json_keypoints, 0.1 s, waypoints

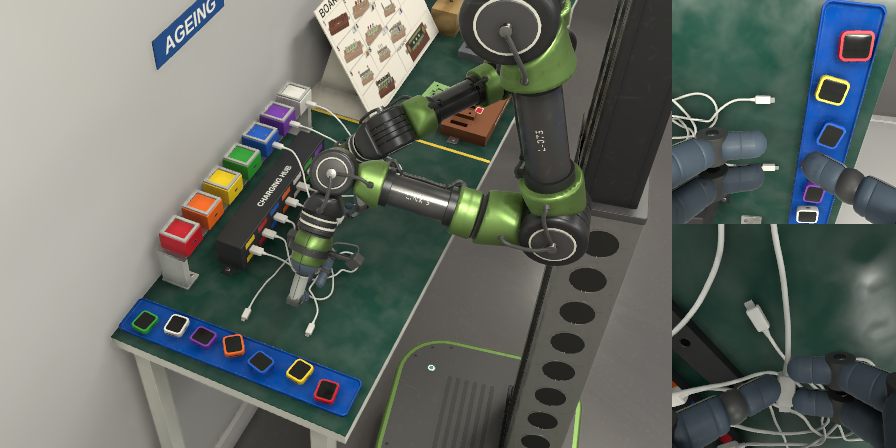R 362 -7 59, 12 21 -97, -90 45 -2, 5, tips 0 -11 129, 12 11 130, -12 12 131. L 336 290 158, 8 -1 -100, 14 99 0, 22, tips 0 20 129, 12 -19 130, -12 -19 130. Base. Camera 36 1174 1292, 19 -67 -72, -96 -27 0
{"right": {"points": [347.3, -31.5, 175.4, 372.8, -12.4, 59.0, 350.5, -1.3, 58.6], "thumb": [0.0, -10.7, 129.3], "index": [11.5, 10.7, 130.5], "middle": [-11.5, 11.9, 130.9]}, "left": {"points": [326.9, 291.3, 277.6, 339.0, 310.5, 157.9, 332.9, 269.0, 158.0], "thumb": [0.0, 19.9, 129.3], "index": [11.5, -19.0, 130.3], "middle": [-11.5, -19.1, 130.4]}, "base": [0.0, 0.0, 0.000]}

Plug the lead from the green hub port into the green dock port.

{"right": {"points": [388.8, -29.4, 193.4, 416.9, -14.2, 77.3, 402.2, -0.6, 77.3], "thumb": [0.0, -6.6, 127.2], "index": [11.5, 8.1, 129.1], "middle": [-11.5, 9.5, 130.4]}, "left": {"points": [326.9, 291.3, 277.9, 338.3, 310.3, 158.1, 332.3, 268.5, 158.4], "thumb": [0.0, 20.7, 129.9], "index": [11.5, -19.1, 130.3], "middle": [-11.5, -19.4, 130.8]}, "base": [0.8, -0.1, -0.001]}
